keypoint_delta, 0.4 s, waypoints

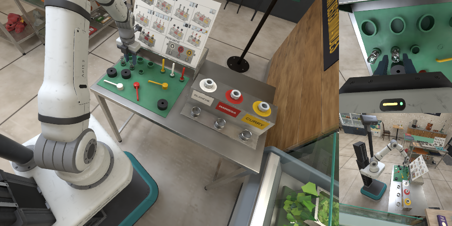R -155 624 698, 0 100 0, 89 0 -45, 36. Base. Camera 687, 7 85 52, 100 -9 0

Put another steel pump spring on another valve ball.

R500499500532500485468501517 B500500500
